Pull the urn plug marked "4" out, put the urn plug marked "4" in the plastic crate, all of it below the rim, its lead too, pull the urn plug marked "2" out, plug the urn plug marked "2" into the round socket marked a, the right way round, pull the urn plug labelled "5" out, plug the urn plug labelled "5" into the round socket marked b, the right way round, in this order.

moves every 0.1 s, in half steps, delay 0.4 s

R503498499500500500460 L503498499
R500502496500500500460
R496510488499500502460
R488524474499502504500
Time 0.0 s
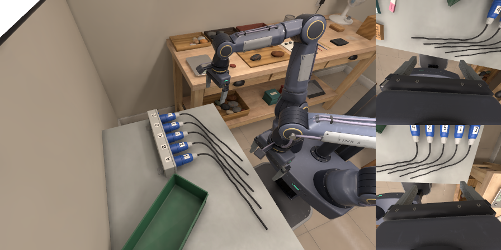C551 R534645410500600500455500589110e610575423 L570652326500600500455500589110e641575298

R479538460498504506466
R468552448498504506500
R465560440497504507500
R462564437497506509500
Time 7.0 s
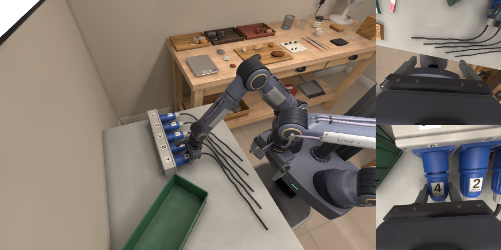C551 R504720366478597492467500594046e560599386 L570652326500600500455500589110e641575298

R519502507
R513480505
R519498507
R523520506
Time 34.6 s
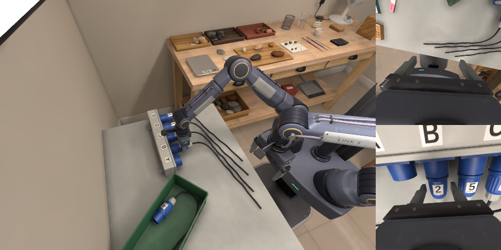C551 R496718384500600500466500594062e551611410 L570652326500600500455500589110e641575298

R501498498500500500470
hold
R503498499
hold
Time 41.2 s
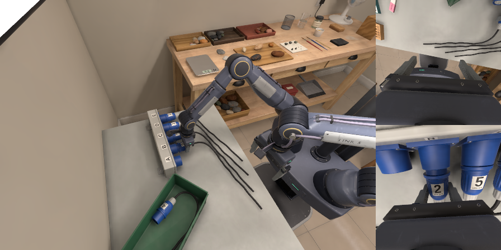C551 R501720385497600499466500594046e554608412 L570652326500600500455500589110e641575298

R513480505
R515486506
R517500506
R519504507
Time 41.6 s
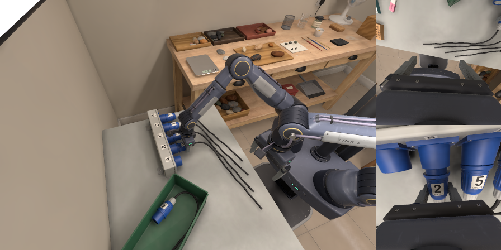C551 R501720385497600499466500594046e554608412 L570652326500600500455500589110e641575298

hold
hold
R517492506
R517484506
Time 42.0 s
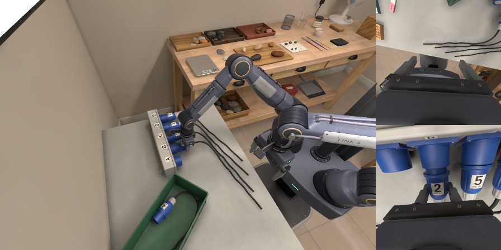C551 R501719385498600499466500594046e554608412 L570652326500600500455500589110e642575297

R522500508
R528514510
R524500509
R519484507
R521496508
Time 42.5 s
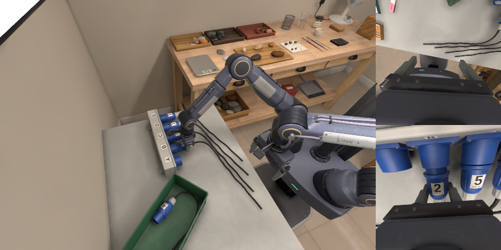C551 R501719385499600499466500594046e554607412 L570652326500600500455500589110e642575297

R524514509
R521502508
R515484506
R521496508
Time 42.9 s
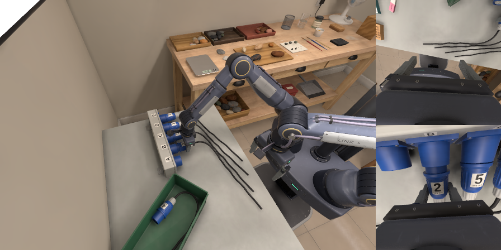C551 R502719386499600500466500594046e555607412 L570652326500600500455500589110e642575297

R524514509
R521502508
R515482506
R519498507e500502506
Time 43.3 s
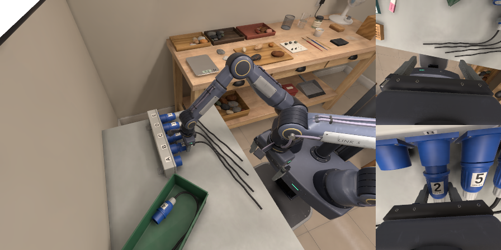C551 R502719386499600500466500594046e555607412 L570652326500600500455500589110e642575298

R522516508e495508507
R519502507e500502504
R513482505
R517496506
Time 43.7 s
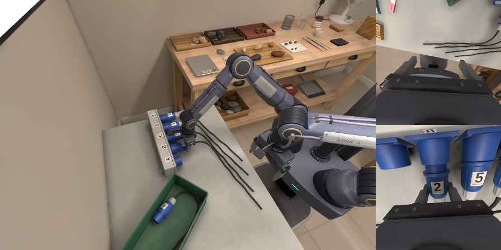C551 R502719386499600500466500594046e555607412 L570652326500600500455500589110e641575298

R522516508
R517502506
R509480503
R511494504
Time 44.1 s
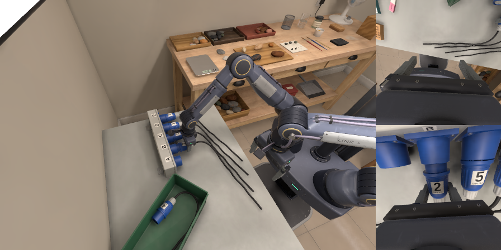C551 R503719386499600500466500594046e555607413 L570652326500600500455500589110e641575298

R518516504
R512502502
R506478500
R506482500
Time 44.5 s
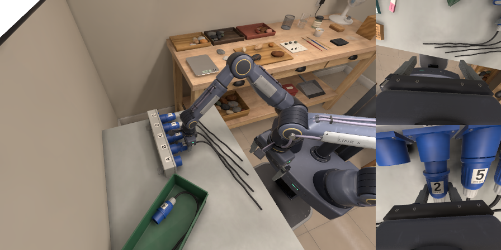C551 R504719386500600500466500594046e555606413 L570652326500600500455500589110e641575298

R508500501
R508504501
hold
R507502503
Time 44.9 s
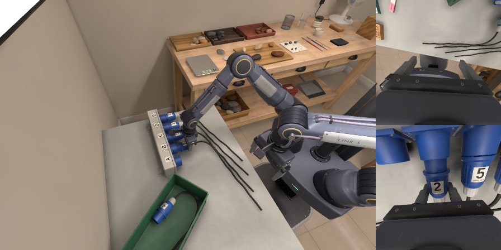C551 R504719387501600500466500594046e555606413 L570652326500600500455500589110e641575298

hold
R510500502
R523498506
R537496510
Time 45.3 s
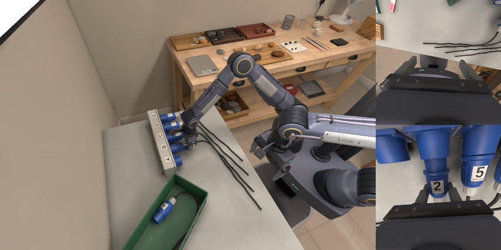C551 R505719387499600500466500594046e556606413 L570652326500600500455500589110e641575298

R540496508
R531496497
R528496476
R527496457
R527498444
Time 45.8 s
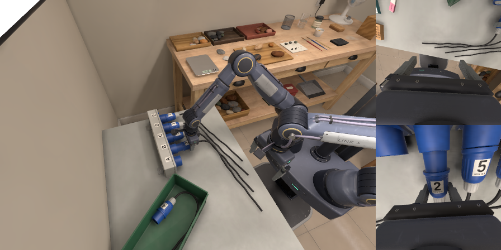C551 R508719388500600500466500594046e557604414 L570652326500600500455500589110e641575298

R525498439
R518496445
R510496457
R501498475
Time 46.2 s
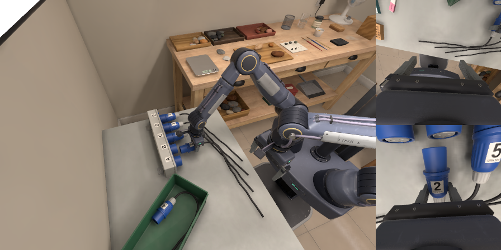C551 R514719384500600500466500594046e558602411 L570652326500600500455500589110e641575298

R493498485
R489496489
R488496493
R485498494
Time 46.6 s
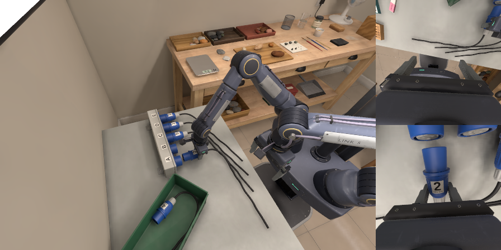C551 R517719372500600500466500594046e557601404 L570652326500600500455500589110e641575298

R483498494
hold
R497496497
Re498504506
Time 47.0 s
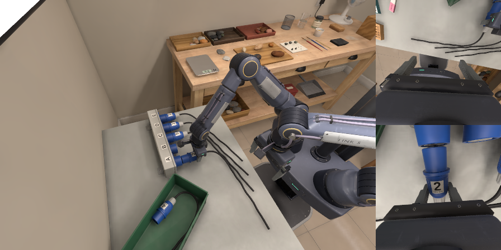C551 R515719370500600500466500594046e556603403 L570652326500600500455500589110e641575298

hold
hold
hold
hold
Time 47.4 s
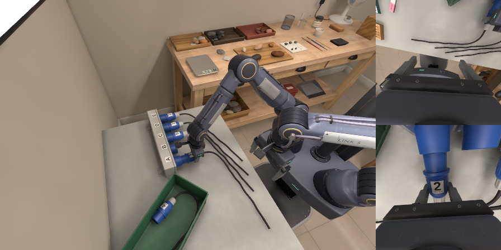C551 R513719369500600500466500594046e555604403 L570652326500600500455500589110e641575298

R501496498499500502500
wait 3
R488496493
R473496488
R463494484
R452492480
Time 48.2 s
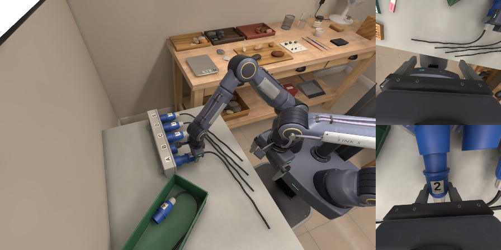C551 R513719369500600500467500594046e555604404 L570652326500600500455500589110e641575298

R443490476
R433490475
R429490472
R437490474
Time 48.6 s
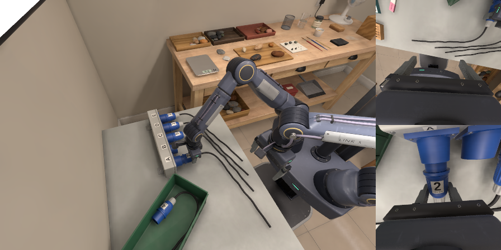C551 R509719368502600501467500594046e554606402 L571652326500600500455500589110e641575298

R444490477
R450490479
L500500500
hold
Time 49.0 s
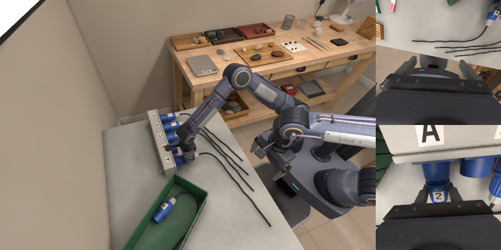C551 R501719365504600502467499594048e549613399 L571652326500600500455500589110e641575298

hold
hold
R480494490
R493498497494500511514
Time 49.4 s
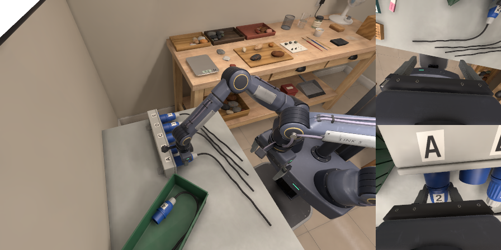C551 R499719365505600503467499594048e549614398 L571652326500600500455500589110e641575298

R498500499
L501500498
R500498500499500504500
R506496502
R506496502
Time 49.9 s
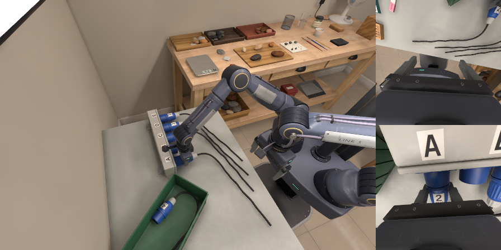C551 R499719365502600501467499594048e549613399 L570652326500600500455500589110e641575298

hold
hold
hold
hold
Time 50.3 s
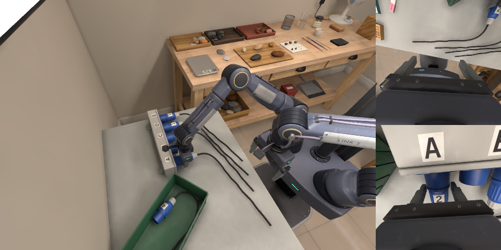C551 R499719364500600500467500594062e550612399 L570652326500600500455500589110e641575297

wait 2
R500500496
hold
R501498496
hold
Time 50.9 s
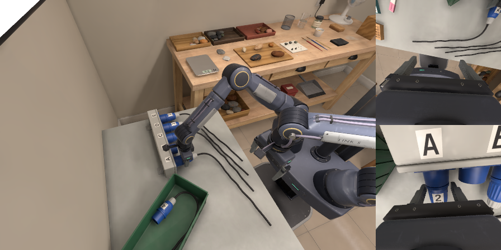C551 R499719365500600500467500594062e550611400 L570652326500600500455500589110e641575298

hold
R502486501
R502472501
R501450503
R499436508
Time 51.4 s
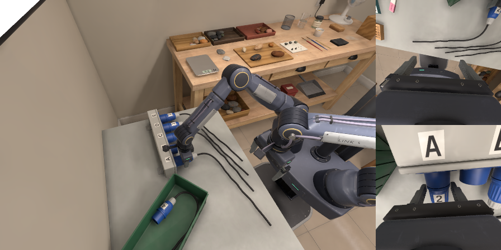C551 R499719364500600500467500594062e550612399 L570652326500600500455500589110e641575298

R495432526
R491444548
R484462573
R479482590
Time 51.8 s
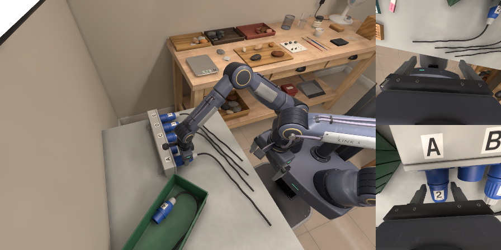C551 R499714364500600500467500594062e552609400 L570652326500600500455500589110e641575298

R477494602e502508552
R477500602
R482512589
R485524569
